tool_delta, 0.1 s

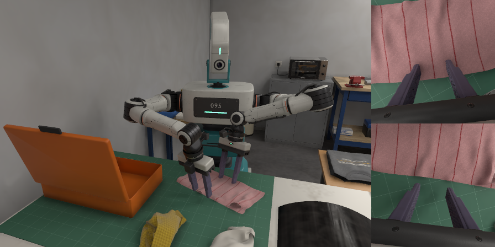R 54 585 865, 17 97 19, 74 0 -67, 55. L 170 613 996, -18 96 -20, -75 0 66, 54. Base. Camera 629, 0 34 94, 100 1 0

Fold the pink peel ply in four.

R500500500 L492500501500499500500 B500500500
